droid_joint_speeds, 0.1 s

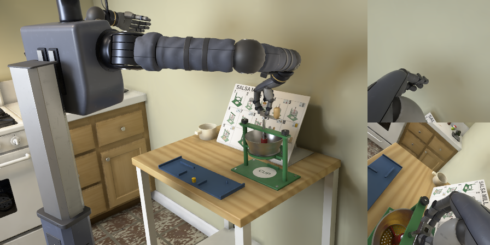R joints 76 70 -88 74 126 -67 -79, 521 -420 265, 0 0 -100, 31 95 0, 16, tips 15 31 124, 24 62 125, 6 62 125, -10 43 56, -22 41 51. L joints 56 38 -27 139 32 -91 133, 516 115 610, 59 -79 -19, -77 -62 16, 96, tips 15 12 123, 21 -106 124, 4 -106 125, -13 -107 122, -28 -104 102. Torso joints 917. Base. Camera -670 -989 693, 74 59 -33, 60 -80 -8

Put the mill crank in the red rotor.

[0.04, -0.12, -0.05, -0.07, -0.15, -0.11, 0.03, 0.98, 0.000, 0.000, 0.000, 0.000, 0.000, 0.000, 0.000, 0.000, 0.000, 0.000, 0.000, 0.000, 0.000, 0.000, 0.000, -0.01, 0.01, 0.01, -0.01, 0.00, 0.02, -0.01, 0.00, 0.000, 0.000, 0.000, 0.000, 0.000, 0.000, 0.000, 0.000, 0.000, 0.000, 0.000, 0.000, 0.000, 0.000, 0.000, 0.000, 0.000, 0.000, 0.00]
